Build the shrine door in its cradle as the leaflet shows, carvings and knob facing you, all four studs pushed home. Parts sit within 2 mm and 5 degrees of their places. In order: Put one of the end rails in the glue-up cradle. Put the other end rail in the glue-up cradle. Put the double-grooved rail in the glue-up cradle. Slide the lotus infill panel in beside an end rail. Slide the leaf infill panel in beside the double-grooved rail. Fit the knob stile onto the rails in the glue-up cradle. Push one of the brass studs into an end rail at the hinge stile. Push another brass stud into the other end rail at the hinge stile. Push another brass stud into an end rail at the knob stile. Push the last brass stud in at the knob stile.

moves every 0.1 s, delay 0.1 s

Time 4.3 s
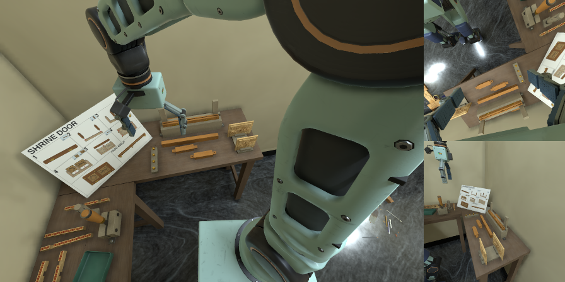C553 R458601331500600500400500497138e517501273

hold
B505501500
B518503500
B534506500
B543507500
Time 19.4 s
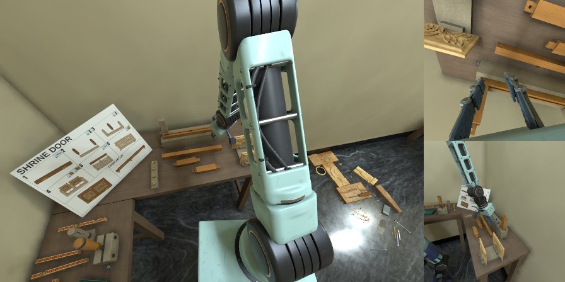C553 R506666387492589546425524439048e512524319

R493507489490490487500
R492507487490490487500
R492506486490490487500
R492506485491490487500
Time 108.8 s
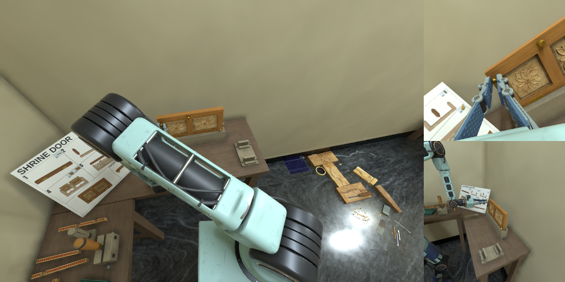C553 R440649378478507597592534519013e456557298

R499500506
R499500505
R498500505
R498500505
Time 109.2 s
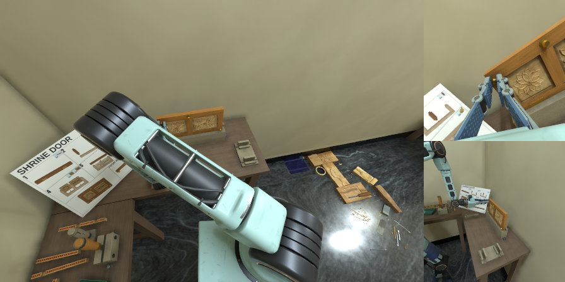C553 R440649381478507597592534518013e456557298

R499500506
R499501506
hold
hold
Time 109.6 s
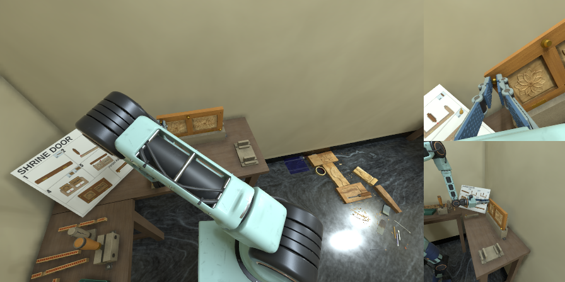C553 R439649383478507597592534519013e456557300

R500501501
hold
hold
hold
R500500500
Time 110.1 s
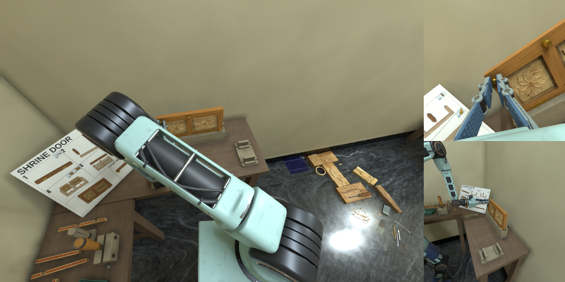C553 R439649383478507597592534519013e456557299

hold
hold
hold
R500500500500500500513
hold
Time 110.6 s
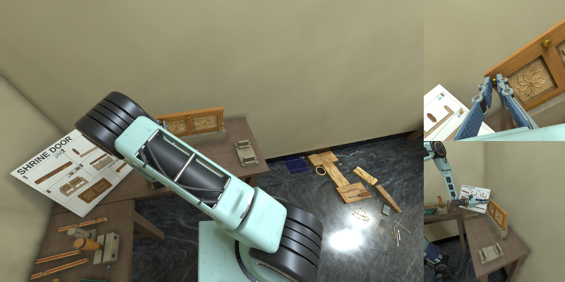C553 R439649383478507597592534518013e456557299

hold
hold
R500500499
R502500493
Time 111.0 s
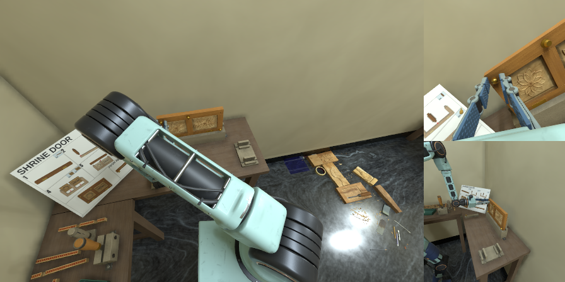C553 R439649383478507597592534518026e456557299

R503501486499500500500
R503501484494498501500
R502502487489496502500
R502503490485496503500
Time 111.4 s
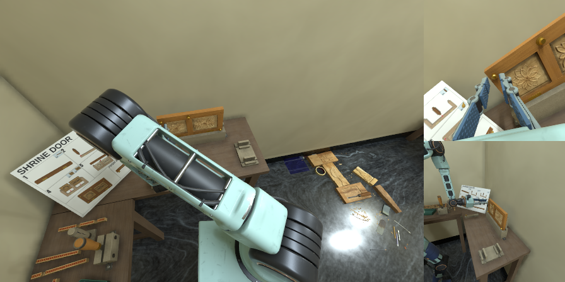C553 R440649377476513596592536518026e457555297

R501506492482496503500
R501508492481495502500
R501510492481495502500
R501512491481496501500
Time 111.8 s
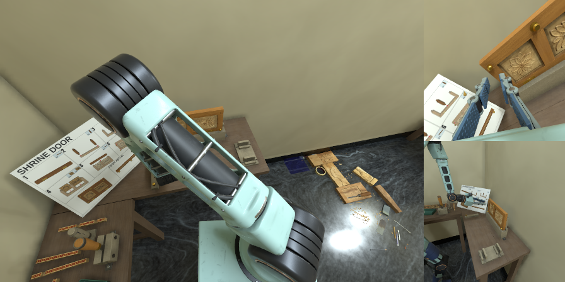C553 R441652373469536588589544514026e465541299

R501513490481496501500
R501515489481496500500
R500517489481496499500e526485512
R499518487480497499500
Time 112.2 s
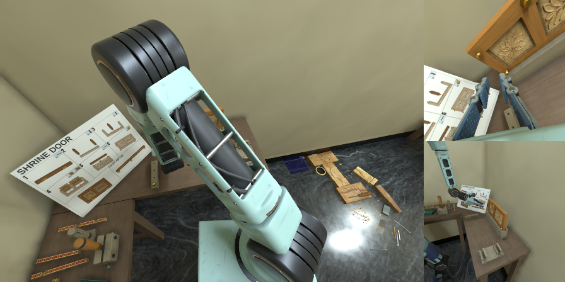C553 R441658369464559572588547506026e476532302

R500518485481498499500
R499519482481498498500
R497519479481499497500
R496518476481500496500
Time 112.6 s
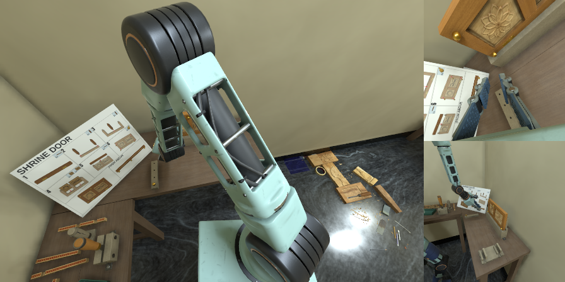C553 R441666362464577552589545495026e484528307

R495517472481500494500
R493515468481501493500
R490512466482502493500
R488510464483503492500
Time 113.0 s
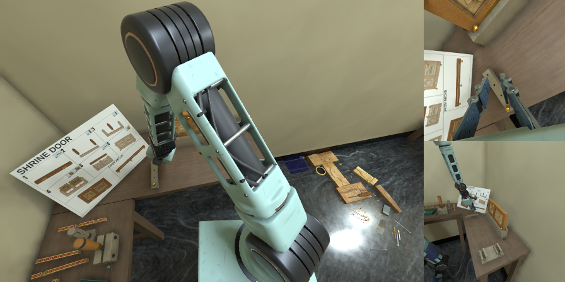C553 R438673349472592529592534482026e484528306

R487508463483504491500
R486507465484504490500
R488506470485503489500e473513481
R491508478486502489500e475517488
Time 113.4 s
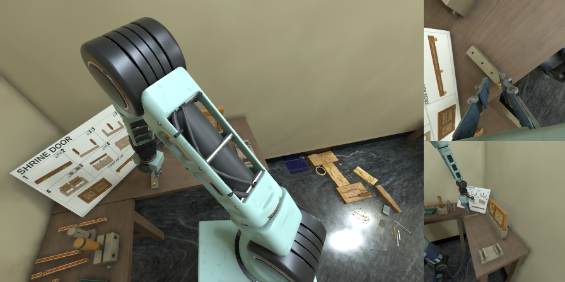C553 R432677334486599507594515471026e475531299

R494508487489501490500e482519498
R498505494494501494500e491512502
Re497504501
hold
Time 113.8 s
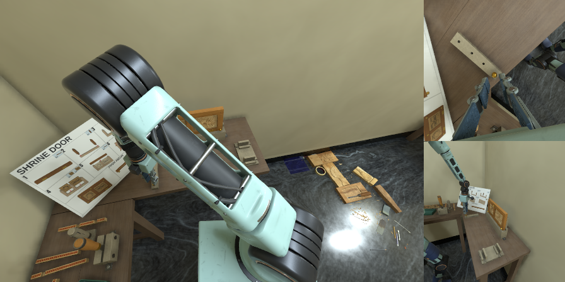C553 R430679329498600494595500468026e467537296

R500501500
R500502500
R500508500
R500515500
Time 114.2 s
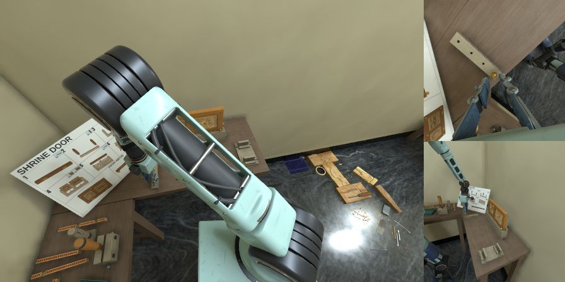C553 R430680329498600494595500468026e467538296

R500520501
R501518500
R500510500
hold
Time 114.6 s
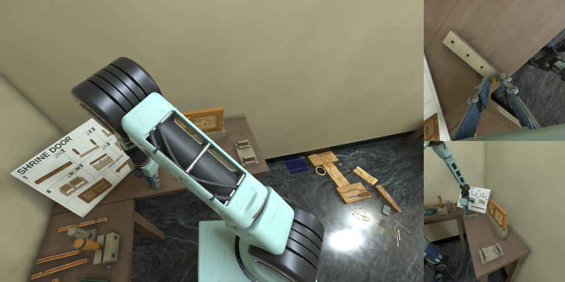C553 R431688328498600494595500468026e465543299

R500500500
hold
R500500500499500500474
hold
hold
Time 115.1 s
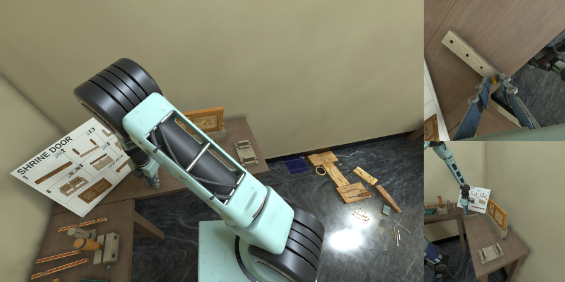C553 R431688329498600493595500468024e465543300

hold
hold
hold
hold
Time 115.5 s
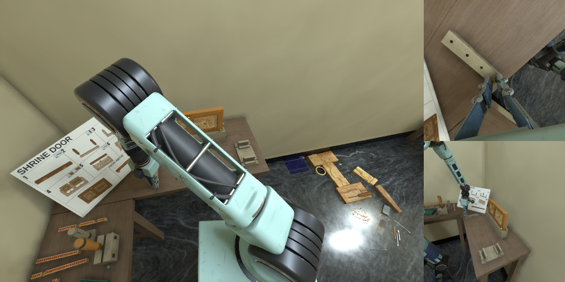C553 R431688329498600493595500468013e465543300

hold
R500491500
R502482502501499501500
R510481510503499504500
R520486520506499506500
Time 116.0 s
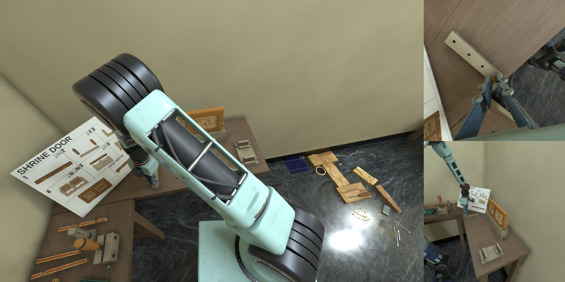C553 R431685329498600493595500468013e466540299

R526490526510499508500
R527491527514500508500
R530491529516501508500
R534491532517502508500
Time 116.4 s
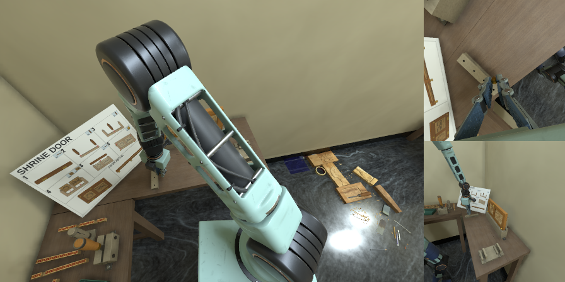C553 R441679339486599508594516471013e477532304

R536490534517502508500
R538488536517502508500e546494529
R540487536517502508500e549498530
R541486536517502509500e545502525
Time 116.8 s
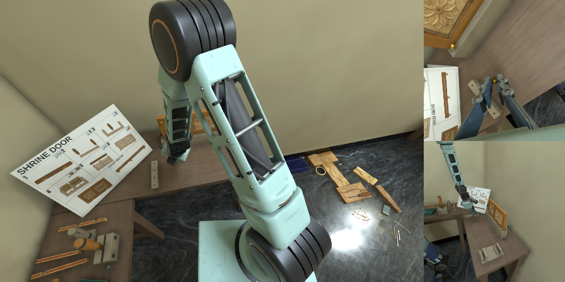C553 R456675354475591533591534474013e494527314

R540485533517503509500e540504521
R541483531517503508500e537506519
R541483529517503507500e532508517
R541483527517504507500e529511517
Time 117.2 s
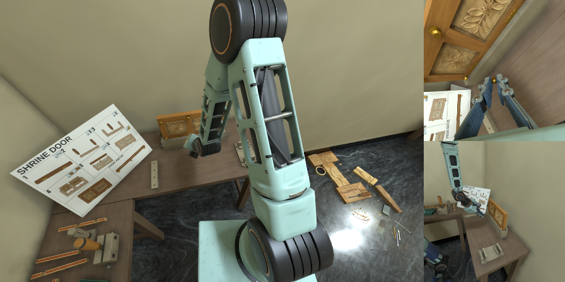C553 R472669366467578553585549481013e512528323

R541482525518505506500e526514516
R541481523518505506500
R538481519518505505500
R536482516518505504500
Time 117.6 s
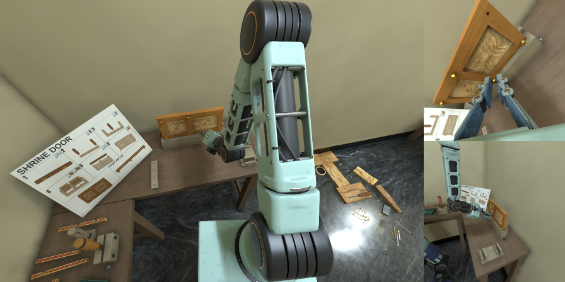C553 R492659379464556575578562491013e525533329

R533484514519505503500
R529486513519505502500
R524488511519506501500
R520490510518506501500e509536519
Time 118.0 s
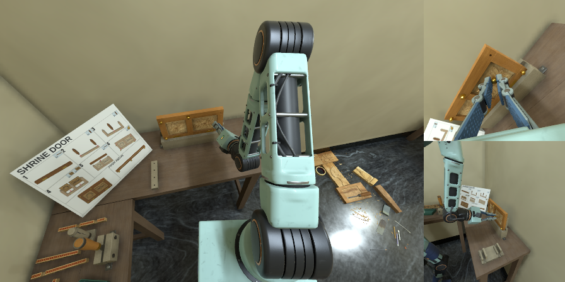C553 R506652385467532589575567504013e532543337

R513494509517506500500e506537518
R507497507515505499500
R502499504509503499500
hold
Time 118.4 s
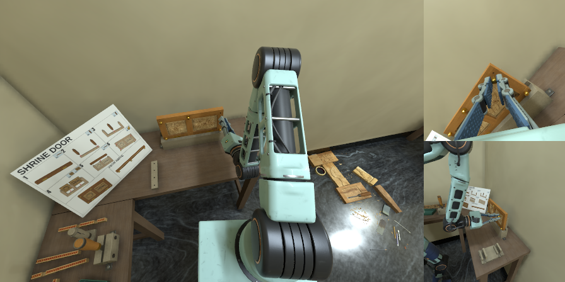C553 R512649388474511596575565513013e534558344

R500500500
hold
hold
hold
R499501501
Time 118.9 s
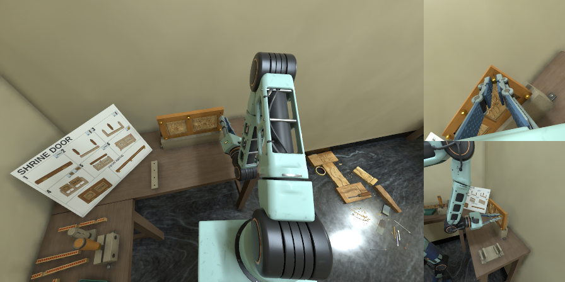C553 R512649389476506597576564515013e534560344

R499501503
R498501505
R498501505
R498501505
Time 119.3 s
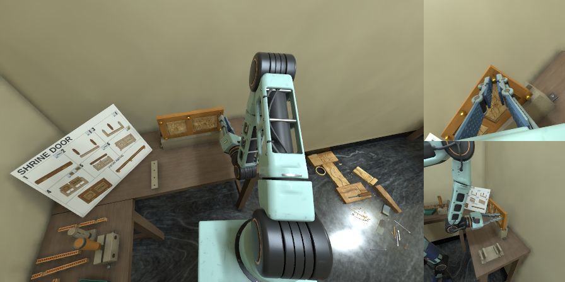C553 R512649390476506597576564515013e533560344

R498502505
R497502505
R498501505
R499499506
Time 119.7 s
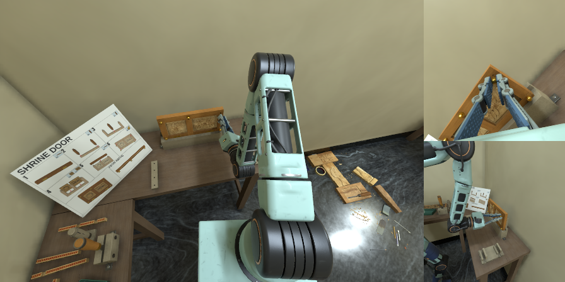C553 R510650393476506597576564515013e533560345

R499499506
R499499508
R498499511
R500500501500500500500
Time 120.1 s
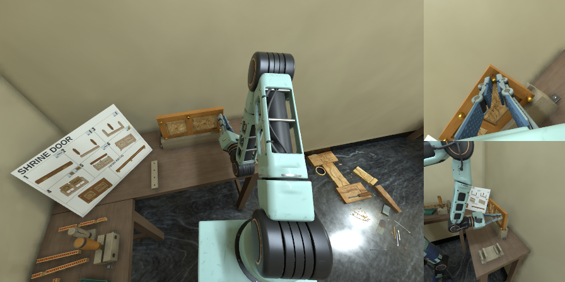C553 R510650394476507597575564515013e532559345

hold
hold
hold
hold
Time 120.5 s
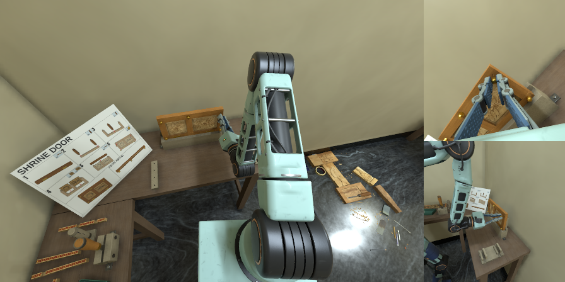C553 R510650393476507597575564514013e532559344

hold
R501498500501500500500
R502497498
hold
R501500498
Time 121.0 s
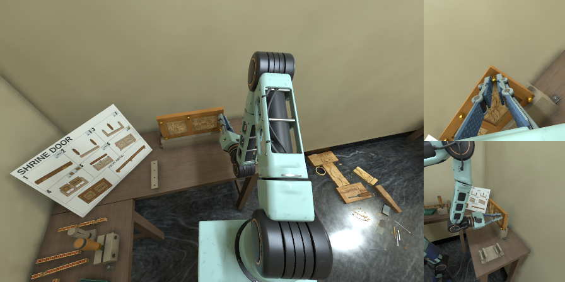C553 R511649392476506597575564515013e532559344

hold
hold
R500500500
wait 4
R500499502
R500499504
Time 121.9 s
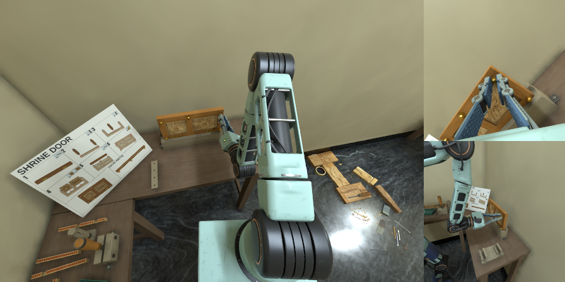C553 R511649392476506597575564515013e532559344

R499500505
R499500506
R499500506
R499500505
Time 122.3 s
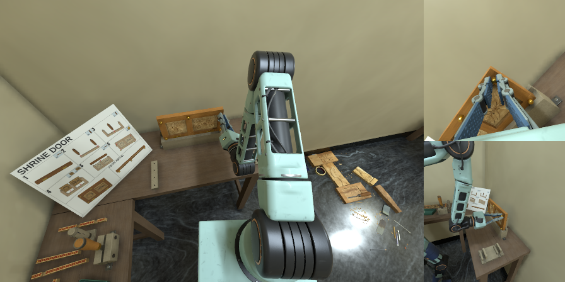C553 R511649394476506597575564515013e532559344

R499500505
R499500506
R499500506
R499500506
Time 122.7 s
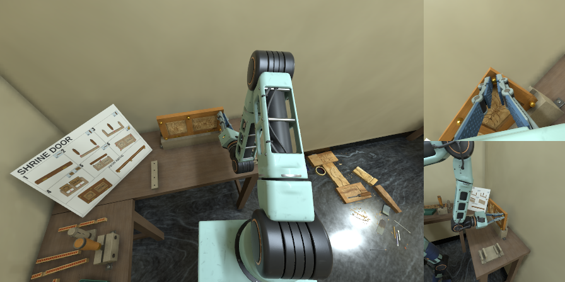C553 R510649397476506597575564515013e532558344

R499500506
R499500504
R499500504
hold
hold
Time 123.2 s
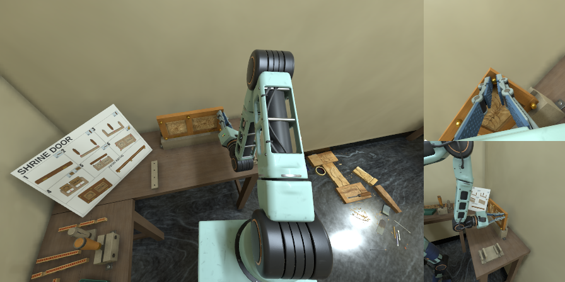C553 R510649398476506597576564515013e531558344

R500501501500500500500
hold
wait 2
R500500500
hold
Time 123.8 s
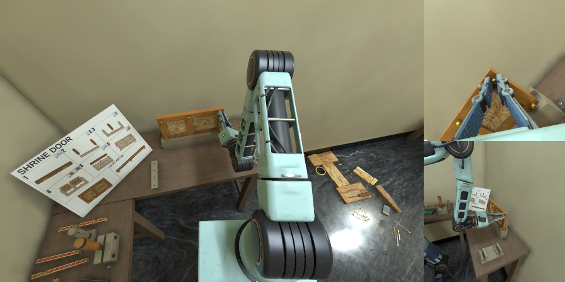C553 R510649398476506597576564515013e531558344

hold
hold
R500500500500500500513
hold
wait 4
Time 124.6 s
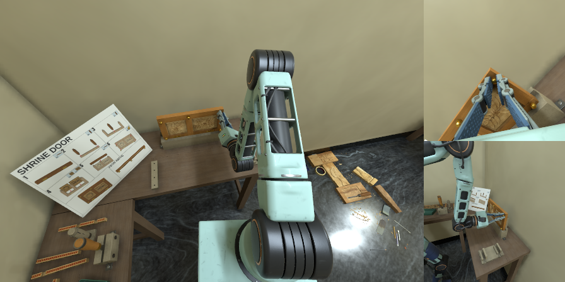C553 R510649398476506597576564515014e531558344

hold
hold
R500500499
R501500492
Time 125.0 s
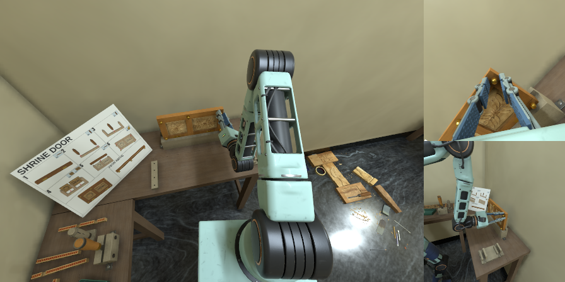C553 R510649398476506597576564515026e531558344

R505499483500500500534
R518494476
R531489473501500499500
R530488477501500500500
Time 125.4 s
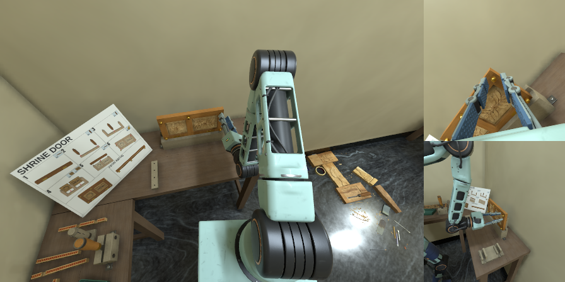C553 R515647390476507597576564515037e533558344

R521491483
R511495492e509498499
Re505500500
hold
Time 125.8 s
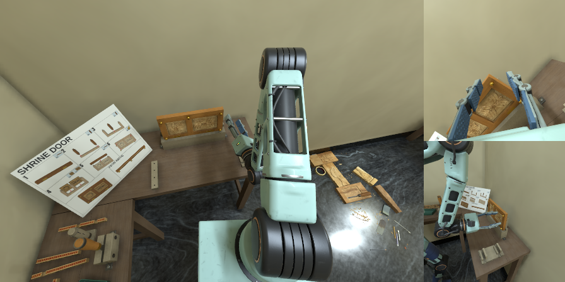C553 R523644384476506597576564515060e538556343

R500500500
hold
hold
hold
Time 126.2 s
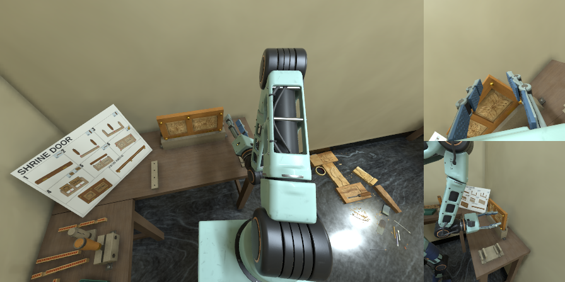C553 R523644384476506597576564515060e538556343

hold
hold
hold
hold
